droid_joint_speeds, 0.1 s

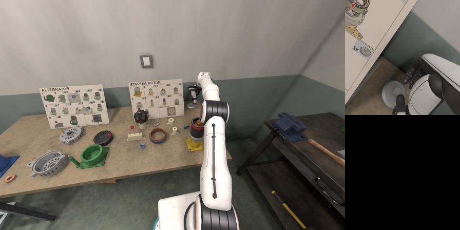R joints 17 52 47 -4 59 -38, 853 -189 48, -10 0 -100, 100 0 -10, 19, tips 24 38 154, 24 95 157, 9 62 106, -14 57 94, -30 56 85. Torso joints 430. Base. Camera 26 141 655, 74 -13 -66, -17 -98 0

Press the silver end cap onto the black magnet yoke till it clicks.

[0.00, 0.06, 0.07, 0.07, -0.16, 0.01, 0.86, 0.000, 0.000, 0.000, 0.000, 0.000, 0.000, 0.000, 0.000, 0.000, 0.000, 0.000, 0.000, 0.000, 0.000, 0.000, -0.001, 0.000, 0.000, 0.00]
